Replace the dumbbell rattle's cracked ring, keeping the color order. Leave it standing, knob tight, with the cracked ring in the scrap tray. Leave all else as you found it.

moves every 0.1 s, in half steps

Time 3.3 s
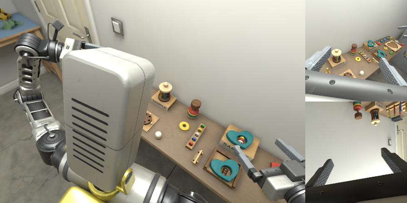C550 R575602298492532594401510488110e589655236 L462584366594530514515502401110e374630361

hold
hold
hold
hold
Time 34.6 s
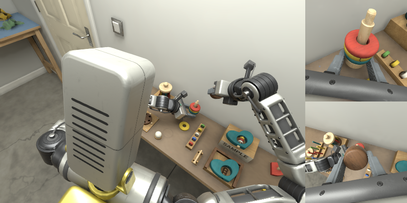C550 R565612355494576564598518488048e596609267 L560675377581555518520503402048e443644375

R526494500516518513500 L505536509496480498500
R522494501512516512500 L502542505498490499500
R518496499511512509500 L501534503500496500500e502516494
R514496497510510507500 L500520500
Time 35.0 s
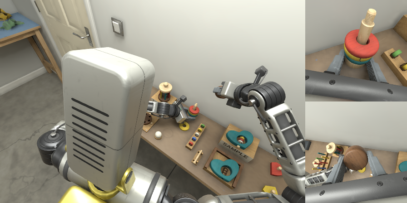C550 R570611355496569572594527479048e597613261 L561682378580555524527502404048e445650372

R510498498505506504500 L500508500
R502498501 L499504502500500500526
hold
hold
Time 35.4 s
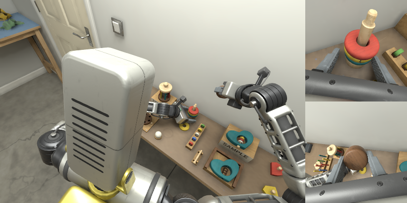C550 R571611355496568573593528478048e597613260 L561683378580555524527502404074e445650372

hold
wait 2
L500490500500496500500
L500480500497494501500
L500466500497490503500
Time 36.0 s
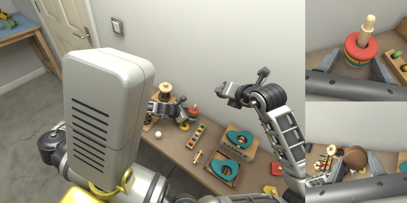C550 R571611355496568573593528478048e597613260 L561681378579556525529501404074e445650372

L500456500496486505497
L500456500496488505500
L500464500
L500474500499496502500
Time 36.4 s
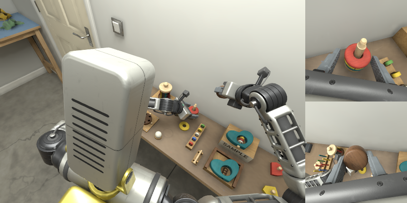C550 R571611355496568573593528478048e597613260 L561672378575559530536500407071e448645373

L500482500500498500500
R501500498
L500498500
L500500500500500500490
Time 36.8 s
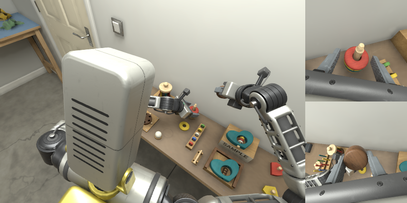C550 R571611355496568573593528478048e597613260 L561670378575559530537500407071e448644373

hold
hold
hold
L500500500500500500488
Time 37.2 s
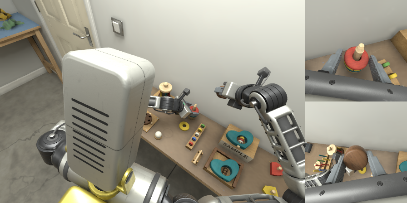C550 R571611355496568573593528478048e597613260 L561670378575559530537500407061e448644373

hold
hold
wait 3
L500490500
L502476501
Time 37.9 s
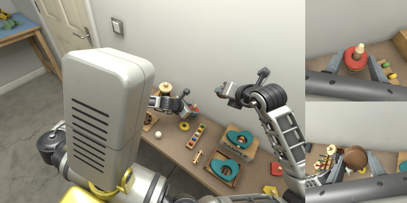C550 R571611355496568573593528478048e597613260 L561670378575559530537500407054e449644373

L502454501e504466506
L500436500
L493426501
L482430507500498500500
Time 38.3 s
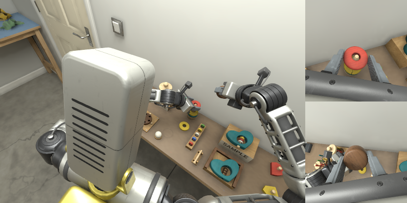C550 R571611355496568573593528478048e597613260 L560656378575559530537500407054e449636374

L454470517500494500500
L427514523500490500500
L417542517500488500500
L422554499500488500500
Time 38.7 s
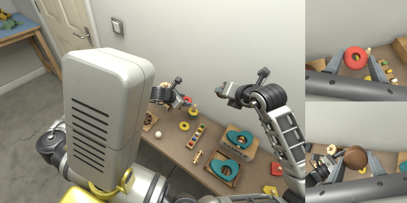C550 R571611355496568573593528478048e597613260 L549655382573558534542500409054e437637378

L433562478500488500500
R500500500 L444566463499490502500
L454566456499490502500e473540493
L461566459500490500500e478540491
